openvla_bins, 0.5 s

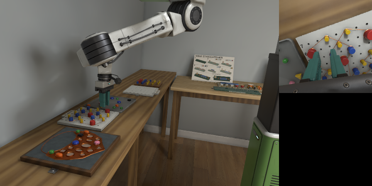R -177 54 1086, -5 96 26, -41 22 -88, 24. Base. Camera 431, 5 -96 -27

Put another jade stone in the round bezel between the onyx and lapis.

147 121 215 128 140 131 66 128 128 128
